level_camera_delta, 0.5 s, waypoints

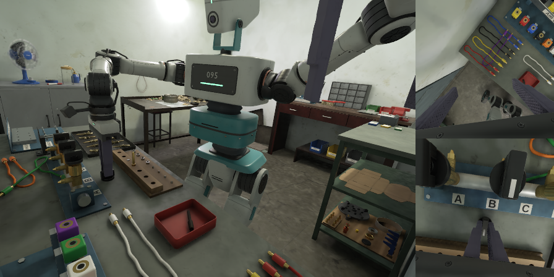R -286 327 591, 0 100 0, -66 0 75, 13. L 207 20 279, 0 100 0, -100 0 0, 128. Base. Camera 1195, 2 32 95, 100 -8 0

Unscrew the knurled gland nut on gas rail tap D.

R500501500500500500527 L500500500 B500500500
